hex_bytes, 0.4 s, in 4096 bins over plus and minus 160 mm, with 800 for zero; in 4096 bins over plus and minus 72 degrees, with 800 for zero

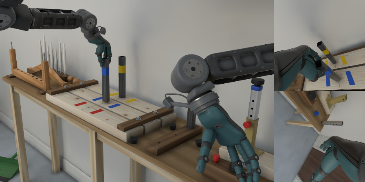R 182 368 552, -10 64 -76, 88 41 22, 96, tips 15 -12 123, 21 106 124, 4 106 125, -13 107 122. L -144 343 1358, -1 100 -1, -44 -2 -90, 9, tips 17 -33 123, 25 -66 126, 6 -48 120, -10 -41 58. Base. Camera 565, 0 33 94, 100 -1 0

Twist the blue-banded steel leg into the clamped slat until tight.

8008008008008008000008008008008008008008008008008008008007F87D07FB7FA7FABBFFFF8008008008008008007FD7EF80D800800800800800800
